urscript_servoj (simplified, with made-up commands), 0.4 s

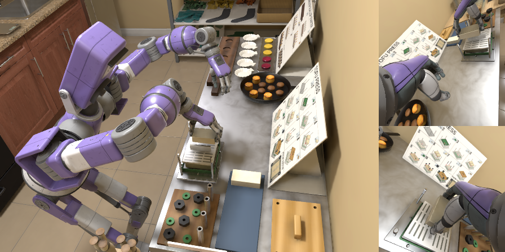R joints 148 6 -99 105 -104 82 -80, 480 104 126, 0 0 -100, 100 1 0, 82, tips 15 -3 125, 20 96 127, 4 92 125, -13 92 122. L joints 123 81 -72 96 110 -76 -28, 494 363 151, 1 -1 -100, -70 71 -1, 42, tips 15 -18 125, 23 -76 125, 6 -75 126, -10 -40 66. Torso joints 337. Base. Camera 705 -759 936, -24 72 -65, 97 23 -10
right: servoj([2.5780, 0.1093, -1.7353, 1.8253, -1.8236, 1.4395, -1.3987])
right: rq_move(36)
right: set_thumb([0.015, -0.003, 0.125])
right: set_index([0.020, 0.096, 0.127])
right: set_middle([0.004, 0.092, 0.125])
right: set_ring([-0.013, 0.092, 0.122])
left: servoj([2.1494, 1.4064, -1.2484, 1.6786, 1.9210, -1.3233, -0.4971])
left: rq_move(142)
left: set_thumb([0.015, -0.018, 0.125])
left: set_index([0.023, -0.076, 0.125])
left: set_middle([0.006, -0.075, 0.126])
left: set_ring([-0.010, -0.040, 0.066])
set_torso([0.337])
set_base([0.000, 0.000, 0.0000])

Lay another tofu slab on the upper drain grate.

right: servoj([2.5599, 0.0482, -1.7409, 1.8341, -1.8386, 1.4503, -1.3337])
right: rq_move(80)
right: set_thumb([0.014, 0.005, 0.126])
right: set_index([0.020, 0.093, 0.127])
right: set_middle([0.004, 0.087, 0.125])
right: set_ring([-0.013, 0.090, 0.122])
left: servoj([2.1493, 1.4069, -1.2484, 1.6794, 1.9216, -1.3225, -0.4971])
left: set_index([0.023, -0.075, 0.125])
left: set_ring([-0.010, -0.040, 0.065])
